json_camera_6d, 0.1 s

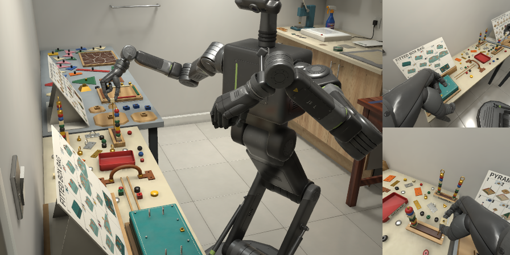R -358 -131 1882, 12 99 4, -95 13 -28, 6, tips 15 31 124, 16 59 125, 7 45 63, -10 42 56, -22 42 51. L 100 -10 1135, -1 68 73, 100 -4 5, 29, tips 15 -16 124, 15 -78 125, 6 -44 74, -10 -41 66, -22 -39 59. Base. Camera 826, 1 -91 -41
{"right": {"position": [-0.358, -0.131, 1.882], "rotation": [0.285, 0.001, -0.959, -0.950, 0.130, -0.283], "gripper": 0.006, "thumb": [0.015, 0.031, 0.124], "index": [0.016, 0.059, 0.125], "middle": [0.007, 0.045, 0.063], "ring": [-0.010, 0.042, 0.056], "little": [-0.022, 0.042, 0.051]}, "left": {"position": [0.100, -0.010, 1.135], "rotation": [-0.064, -0.729, 0.681, 0.998, -0.039, 0.052], "gripper": 0.029, "thumb": [0.015, -0.016, 0.124], "index": [0.015, -0.078, 0.125], "middle": [0.006, -0.044, 0.074], "ring": [-0.010, -0.041, 0.066], "little": [-0.022, -0.039, 0.059]}, "base": [0.000, 0.000, 0.000]}

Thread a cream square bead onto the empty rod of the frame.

{"right": {"position": [-0.358, -0.102, 1.895], "rotation": [0.284, 0.000, -0.959, -0.951, 0.130, -0.282], "gripper": 0.000, "thumb": [0.016, 0.045, 0.120], "index": [0.018, 0.045, 0.120], "middle": [0.007, 0.044, 0.064], "ring": [-0.011, 0.043, 0.056], "little": [-0.022, 0.042, 0.051]}, "left": {"position": [0.099, -0.010, 1.135], "rotation": [-0.063, -0.730, 0.681, 0.998, -0.038, 0.052], "gripper": 0.030, "thumb": [0.015, -0.016, 0.124], "index": [0.015, -0.077, 0.125], "middle": [0.006, -0.043, 0.074], "ring": [-0.010, -0.041, 0.065], "little": [-0.021, -0.039, 0.059]}, "base": [0.000, 0.000, 0.000]}
